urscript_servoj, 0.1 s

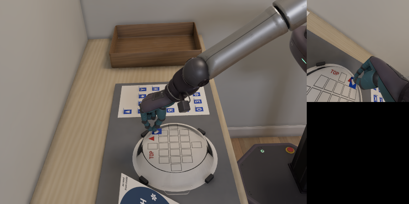R joints -53 64 -38 74 12 19 39, 670 289 111, 7 -1 -100, 99 -12 7, 0, tips 15 41 124, 17 53 125, 6 45 64, -10 42 57, -22 41 52. Torso joints 755. Base. Camera 636 947 750, 3 -77 -63, -100 0 -4
servoj([-0.9222, 1.1146, -0.6699, 1.2872, 0.2165, 0.3235, 0.6777])
rq_move(255)
set_thumb([0.015, 0.041, 0.124])
set_index([0.017, 0.053, 0.125])
set_middle([0.006, 0.045, 0.064])
set_ring([-0.010, 0.042, 0.057])
set_little([-0.022, 0.041, 0.052])
set_torso([0.755])
set_base([0.000, 0.000, 0.0000])

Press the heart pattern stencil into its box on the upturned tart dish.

servoj([-0.9280, 1.1825, -0.6898, 1.1690, 0.2252, 0.3870, 0.7232])
set_thumb([0.016, 0.047, 0.122])
set_index([0.017, 0.048, 0.123])
set_little([-0.021, 0.041, 0.052])
